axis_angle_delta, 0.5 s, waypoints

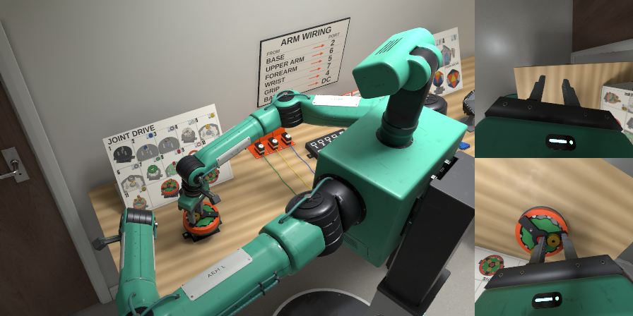R 509 234 908, 0 0 -100, -26 96 0, 33. L 509 504 945, 30 17 -94, 86 -48 18, 36. Base. Camera -191 769 1996, 50 -52 -69, -72 -70 1

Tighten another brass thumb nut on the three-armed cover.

right position: 0.0 -0.1 0.0; rotation: 0.00 0.00 -1.00 65.8; gripper: 1.5
left position: 0.0 0.0 0.0
base: 0.0 0.0 0.0
